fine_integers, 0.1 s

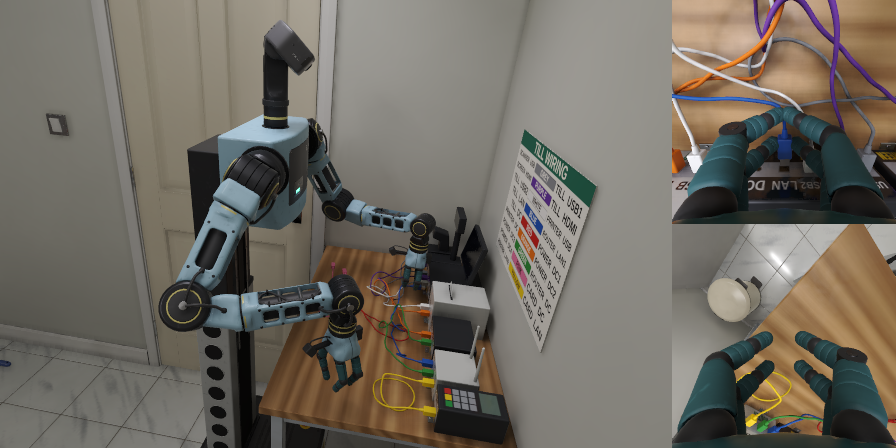R 295 -315 98, 0 0 -100, -68 73 0, 22, tips 18 -19 131, 19 19 131, -19 19 131, -19 -19 131. L 460 207 49, -5 0 -100, 1 100 0, 0, tips 19 4 131, 19 -5 131, -19 -12 130, -19 14 131. Base. Camera 367 -1021 798, -13 90 -41, 98 17 6
29548,-31459,9781,-11538,29192,-40,2215,1848,-1900,13102,1857,1935,13073,-1857,1915,13102,-1857,-1901,13111,46046,20710,4875,-189,-30909,-22,0,1911,442,13056,1857,-531,13073,-1857,-1193,13046,-1857,1422,13058,0,0,0

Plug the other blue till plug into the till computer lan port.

29602,-31468,9761,-11537,29191,-28,2257,1839,-1959,13090,1857,2009,13097,-1857,1910,13107,-1857,-1962,13090,46596,20682,4919,-171,-30780,-25,0,1893,-2372,11027,1857,3409,9673,-1857,2785,10067,-1857,-2612,10169,8,-6,3
